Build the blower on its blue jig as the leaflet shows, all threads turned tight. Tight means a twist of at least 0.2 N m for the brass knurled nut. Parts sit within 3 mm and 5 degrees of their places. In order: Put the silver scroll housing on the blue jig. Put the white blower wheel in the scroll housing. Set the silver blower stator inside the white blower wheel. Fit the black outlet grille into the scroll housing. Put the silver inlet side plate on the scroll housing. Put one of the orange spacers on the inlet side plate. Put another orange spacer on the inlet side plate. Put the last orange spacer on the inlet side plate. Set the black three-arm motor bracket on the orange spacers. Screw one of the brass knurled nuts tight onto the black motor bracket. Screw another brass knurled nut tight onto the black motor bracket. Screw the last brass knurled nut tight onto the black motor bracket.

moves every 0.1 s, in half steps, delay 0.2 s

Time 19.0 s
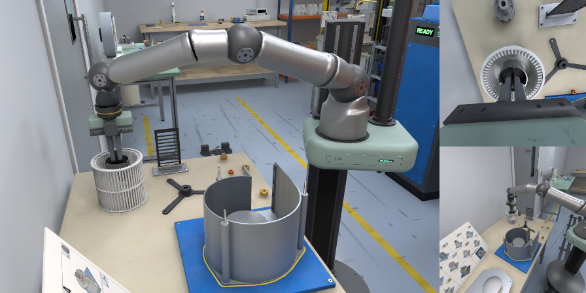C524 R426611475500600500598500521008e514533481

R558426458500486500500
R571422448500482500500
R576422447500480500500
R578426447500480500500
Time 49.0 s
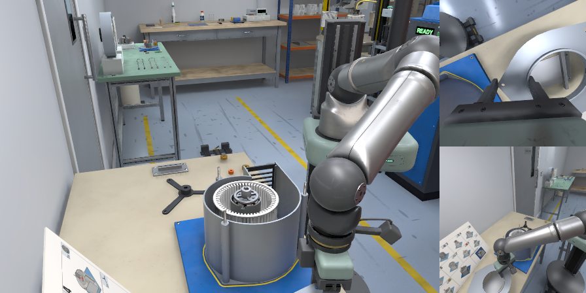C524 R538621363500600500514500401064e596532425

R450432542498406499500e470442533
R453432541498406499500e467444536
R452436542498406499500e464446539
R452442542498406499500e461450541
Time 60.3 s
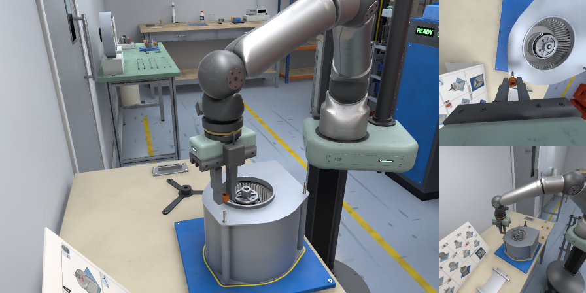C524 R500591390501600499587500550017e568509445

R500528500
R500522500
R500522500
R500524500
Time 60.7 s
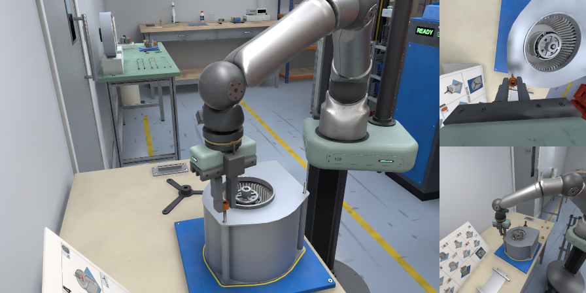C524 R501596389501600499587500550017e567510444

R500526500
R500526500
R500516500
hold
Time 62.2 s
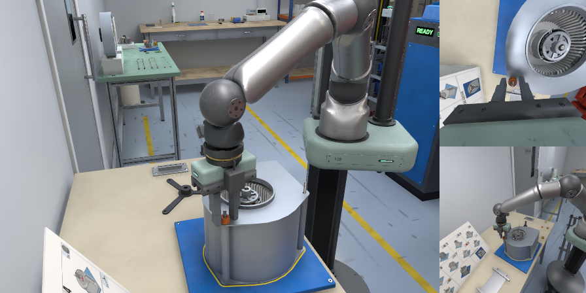C524 R501600390501600500587500550027e567511443

R502458557500502500500e522456533
R506474587500504500500
R508490609500504500500
R505498618502504501500
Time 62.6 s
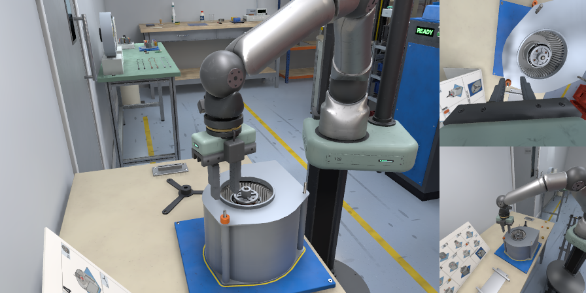C524 R502591405500600499588500548032e571501451

R505500618502506501500
R509500615e515458556
R507502612501504498500e512466551
R506514602
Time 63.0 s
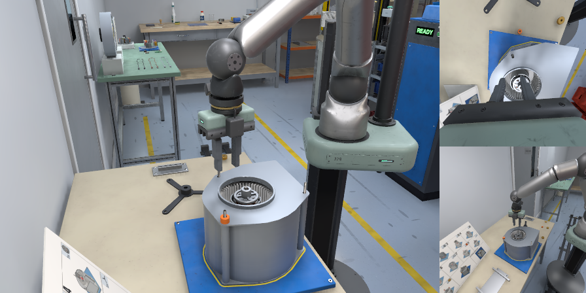C524 R503591428500600499589501546032e574490465

R506528595502504501500
R506544593502504501500
R505556597502504501500
R505560599500504500500
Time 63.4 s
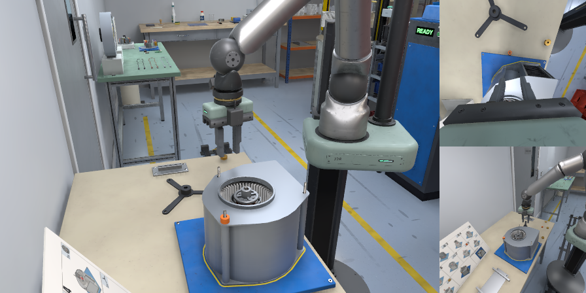C524 R504597451500600499590500543032e574486474

R507560598500504500500
R507560600
R507562600502504501500e458512509
R505560599e449514510
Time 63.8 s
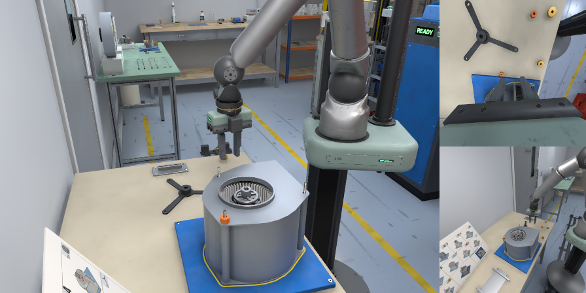C524 R505611473500600499591500541032e567486478

R505560599500504500500e440516522
R506562602500504500500
R507560598502504501500
R505554583
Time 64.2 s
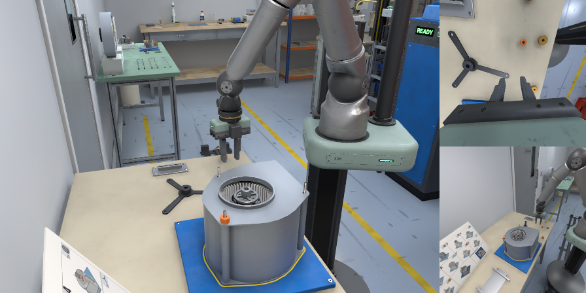C524 R507625496500600500593500538032e554490483

R503548568500502500500
R502540542
R501532517
R501518502
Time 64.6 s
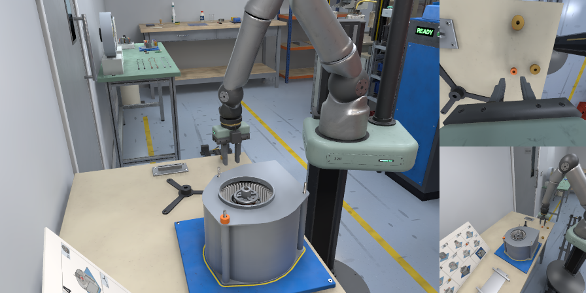C524 R507636511500600500593500536032e541495493

hold
hold
hold
hold
hold
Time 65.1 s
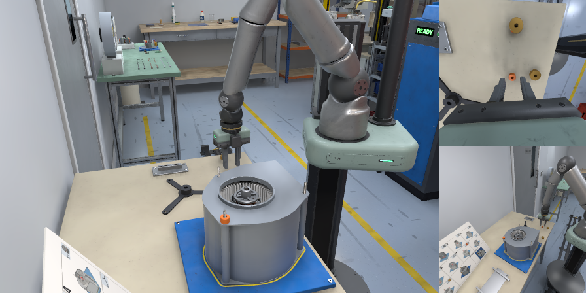C524 R508638511500600500593500536032e539496494

R498500499
R498500501
hold
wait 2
R500514500
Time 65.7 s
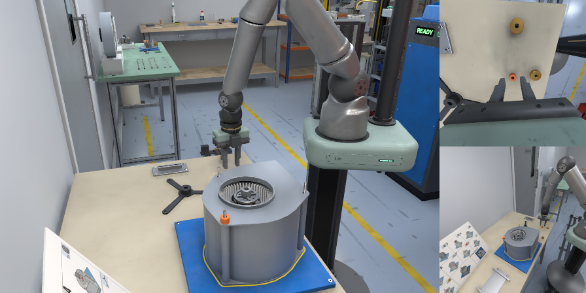C524 R507638511500600500593500536032e539496494

R500530500
R498530499
R500522500
R500512500
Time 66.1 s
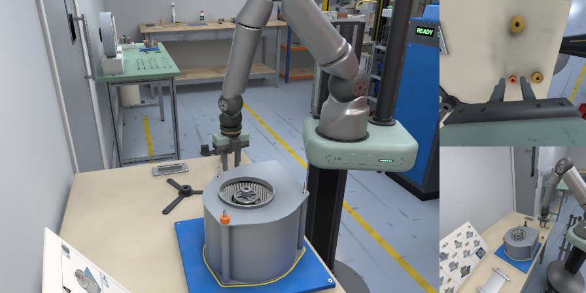C524 R507643511500600500593500536032e534499496

R501504498
hold
R502500501500500500468
hold
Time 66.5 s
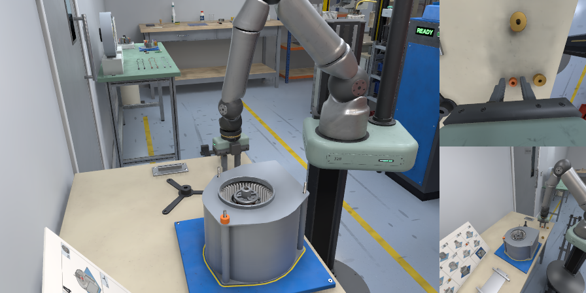C524 R507644511500600500593500536032e533500497

R500500500
hold
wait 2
R498474493
R497446480
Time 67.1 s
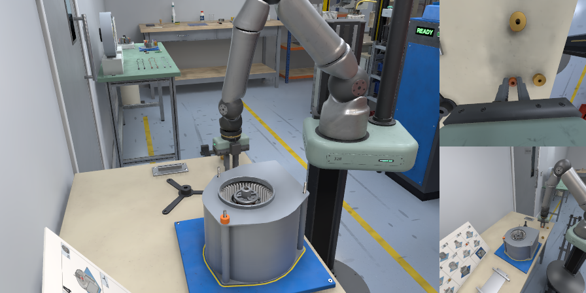C524 R507644511500600500593500536017e533500497

R495436451
R489436422
R486434404
R488432399
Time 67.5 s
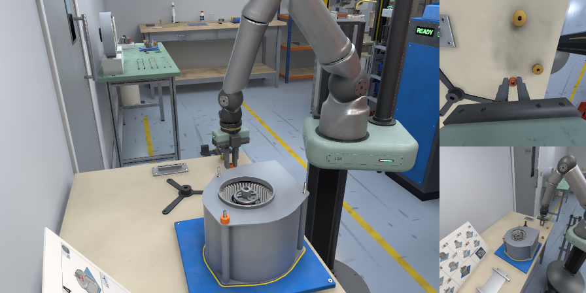C524 R506633503500600500593500536017e547493486

R488434399
R486434398
R486434398
R486432396
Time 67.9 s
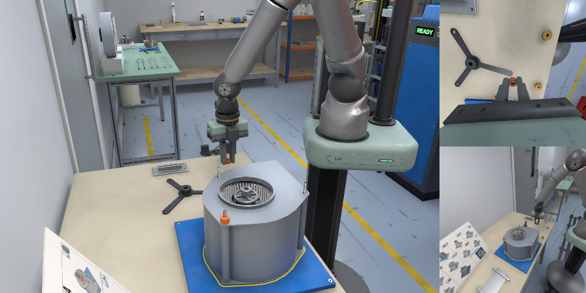C524 R504618481500600500593500536017e562488477

R488434397
R488434399
R487436401
R487440402e514510473
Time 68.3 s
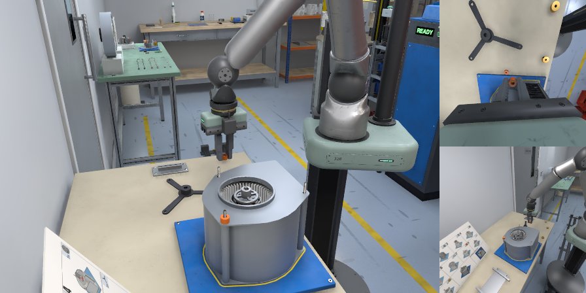C524 R501603458500600501593500536017e570487473

R489452416e508514471
R492468433e503512476
R493488458e497510482
R496504478e496510486
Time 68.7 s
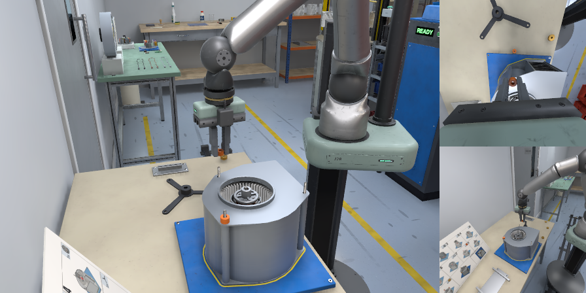C524 R498590437500600501593500536017e572490467

R498506491
hold
hold
R500502500
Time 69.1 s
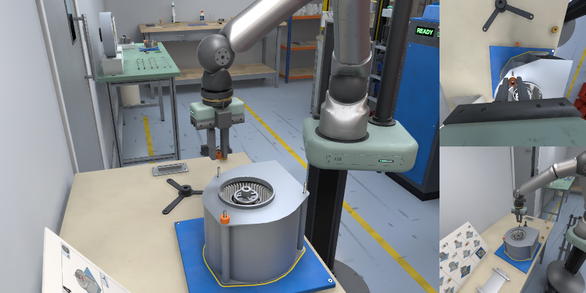C524 R498590433500600500593500536017e572491466

hold
R502502501
hold
hold
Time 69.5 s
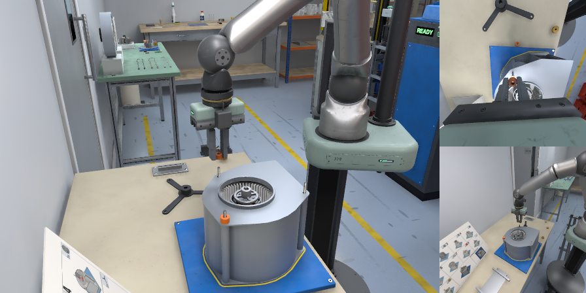C524 R498591433500600500593500536017e572491466

hold
R500514500
R500528500
R500528500
R500522500
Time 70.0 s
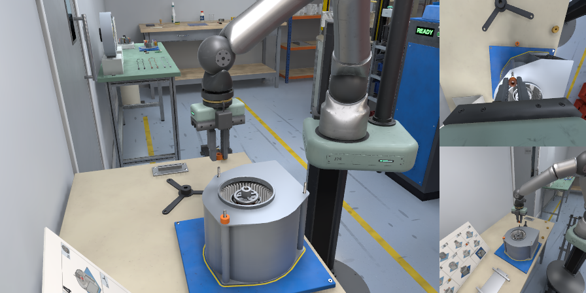C524 R498593433500600500593500536017e571492465

R500522500
R498524499
R500526500
R500526500
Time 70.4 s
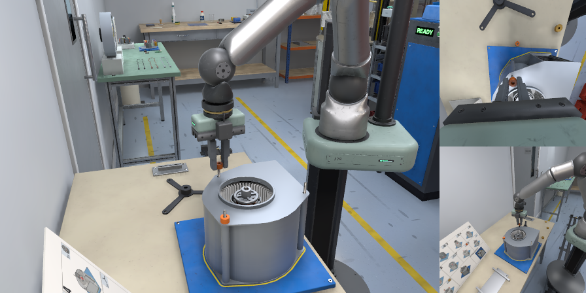C524 R498598433500600500593500536017e569493463

R500516500
hold
hold
hold
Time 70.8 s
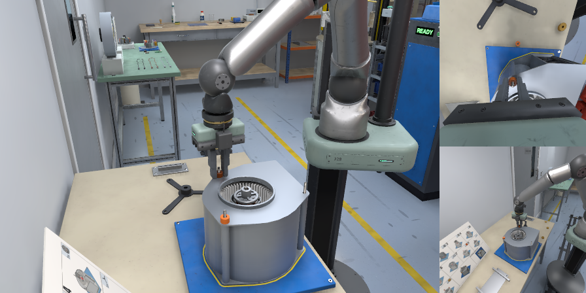C524 R498603433500600500593500536017e568495462

hold
hold
hold
R500498500
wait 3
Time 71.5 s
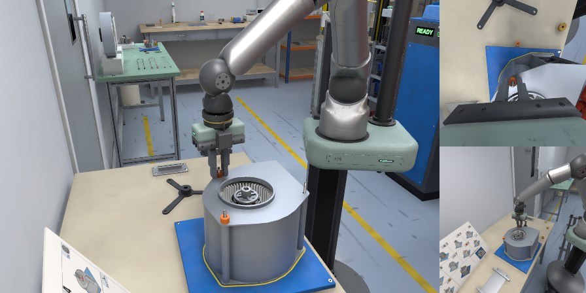C524 R498602433500600500593500536017e568494462

R500500500500502500510
hold
hold
hold
hold
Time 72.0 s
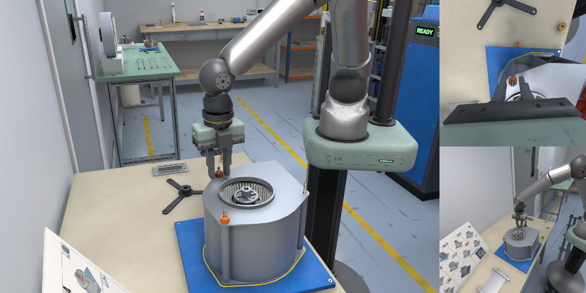C524 R498602433500600500594500535027e568494462

hold
R500476500
R499452502
R500448506498500499500
R500460515496502499505
R499482533490504497500
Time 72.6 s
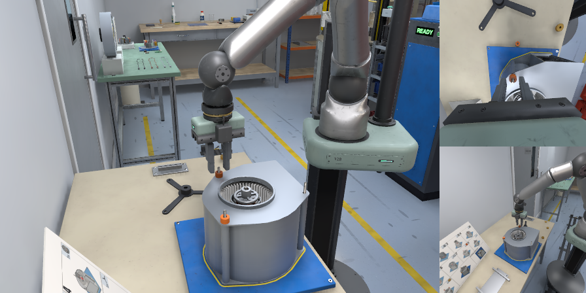C524 R498596433500600500594500535027e570491465

R499508554485506494500
R497540562483506493500e478494527
R497566555485506496500
R499588539488506497500
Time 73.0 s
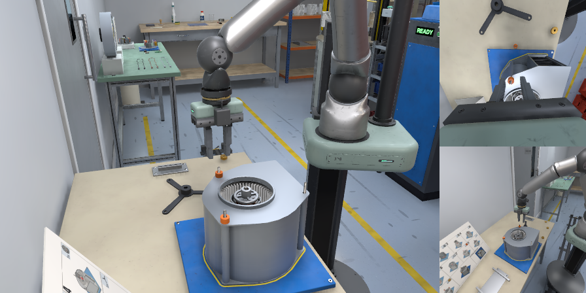C524 R497594442503600491595500532032e568488472

R499602527492504498500
R498608520494502498500
R499606518494502498500
R499594516e442544485
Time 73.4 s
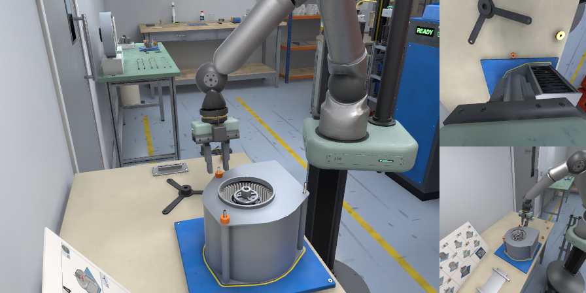C524 R497615450505598483596500529032e556495471

R501578511498500499500e451540488
R501554504498500499500e464528494
R499534504
R500516500
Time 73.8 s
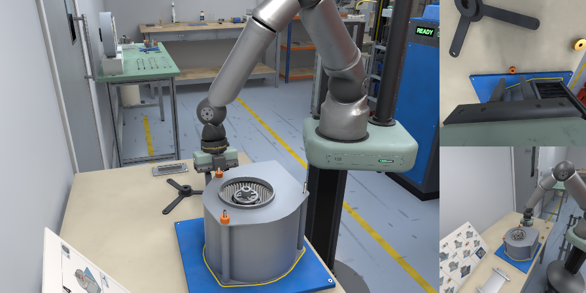C524 R497634453506598481596500528032e545503468

hold
hold
R500514500
R500530500
